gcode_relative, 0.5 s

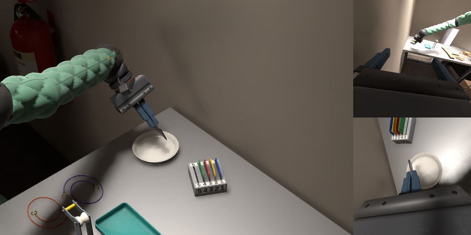R 550 -645 914, 28 -56 -78, -94 1 -34, 2. L 524 78 1119, 15 -99 -7, -99 -15 -1, 110. Camera -79 -1686 1962, 43 63 -65, 81 -58 -2

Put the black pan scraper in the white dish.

T1 G91 G1 X1.7 Y-0.1 Z-29.2 A0.0 B0.0 C0.0 S0.0
T2 G91 G1 X-0.1 Y0.5 Z0.1
